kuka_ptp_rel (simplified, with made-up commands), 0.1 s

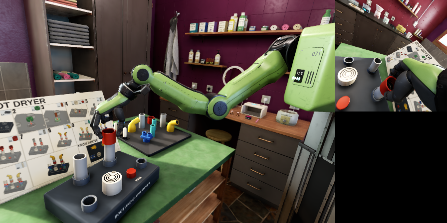R joints 48 -7 69 -80 -7, 705 -73 171, 0 1 -100, 98 19 1, 36, tips 15 22 124, 23 73 125, 5 72 125, -10 43 56. Torso joints 767. Base. Camera 594 493 431, -13 -95 -30, -99 11 7

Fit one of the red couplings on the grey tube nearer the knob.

PTP_REL {A1 -0.06, A2 0.05, A3 -0.36, A4 0.40, A5 -0.01}
GRIP(21.3)
